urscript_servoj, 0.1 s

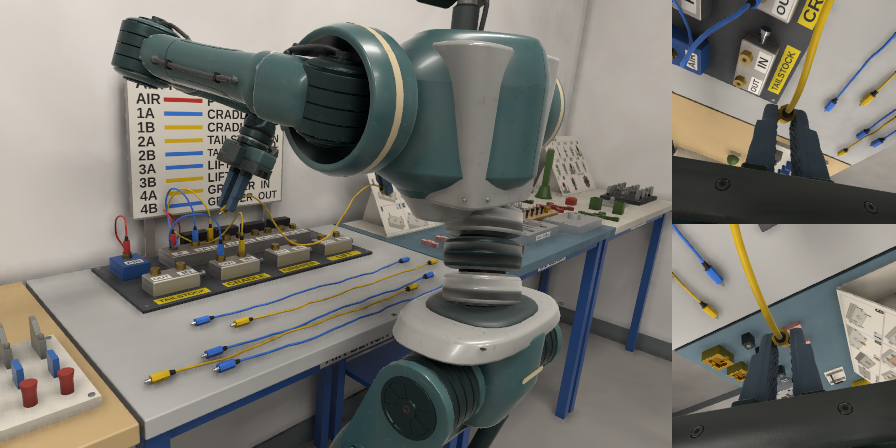R joints 108 53 -118 114 81 -95 -18, 416 -320 180, 1 -44 -90, 98 -19 10, 13. L joints 101 22 -107 101 89 -98 -2, 438 135 184, 6 41 -91, -98 -15 -13, 13. Torso joints 423. Base. Camera -397 653 408, 69 -68 -25, -69 -72 6
servoj([1.8838, 0.9163, -2.0582, 1.9907, 1.4132, -1.6643, -0.3197]) # right
rq_move(226) # right
servoj([1.7586, 0.3868, -1.8708, 1.7705, 1.5482, -1.7143, -0.0389]) # left
rq_move(226) # left
set_torso([0.423])
set_base([0.000, 0.000, 0.0000])

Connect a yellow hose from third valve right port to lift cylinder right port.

servoj([1.9109, 0.9739, -1.9966, 1.9654, 1.4903, -1.6034, -0.3454]) # right
rq_move(254) # right
servoj([1.7586, 0.3571, -1.7923, 1.6663, 1.5717, -1.6503, -0.0384]) # left
rq_move(255) # left
set_torso([0.424])
